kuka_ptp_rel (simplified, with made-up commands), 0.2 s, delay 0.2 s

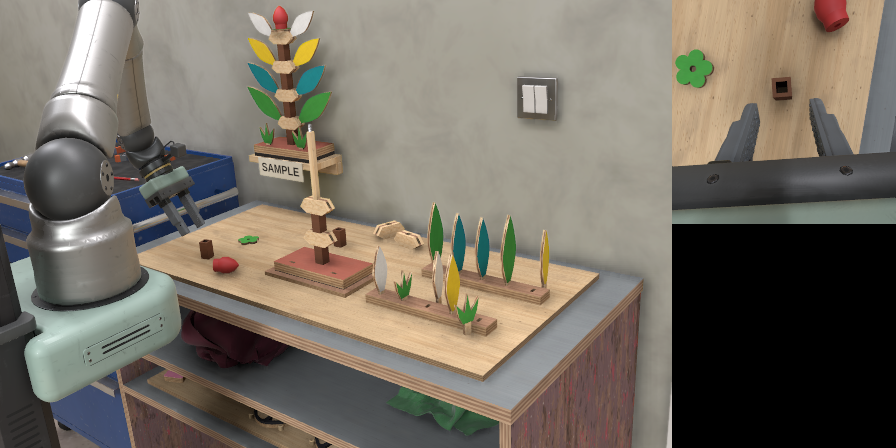R joints -39 51 11 94 -39 61 -31, 451 296 82, 12 -49 -87, -97 -25 1, 44. Torso joints 559. Base. Camera -467 -944 593, 70 63 -33, 65 -76 -8

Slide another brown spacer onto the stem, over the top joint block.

PTP_REL {A1 0.37, A2 0.98, A3 -0.60, A4 0.47, A5 -0.70, A6 -1.68, A7 0.64}
